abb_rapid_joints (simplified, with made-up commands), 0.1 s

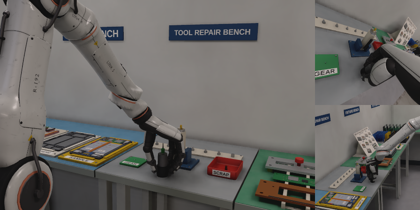R joints 0 9 121 -62 36 77, 607 -79 32, 1 0 -100, 72 -70 0, 28, tips 22 40 176, 30 89 178, 6 90 178, -17 83 173, -39 86 155. Torso joints 397. Camera -304 -425 422, 91 37 -18, 37 -93 1
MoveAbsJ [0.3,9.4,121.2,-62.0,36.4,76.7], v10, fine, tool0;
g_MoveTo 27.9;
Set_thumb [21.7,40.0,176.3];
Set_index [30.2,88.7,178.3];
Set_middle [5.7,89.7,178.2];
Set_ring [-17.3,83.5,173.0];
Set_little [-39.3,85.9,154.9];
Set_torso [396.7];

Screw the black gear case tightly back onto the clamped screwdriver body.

MoveAbsJ [0.4,9.6,121.2,-61.8,36.3,76.5], v20, fine, tool0;
g_MoveTo 12.9;
Set_thumb [22.8,61.3,170.2];
Set_index [29.2,76.4,174.8];
Set_middle [6.4,81.3,175.6];
Set_ring [-17.4,83.4,173.0];
Set_little [-39.2,85.8,155.0];
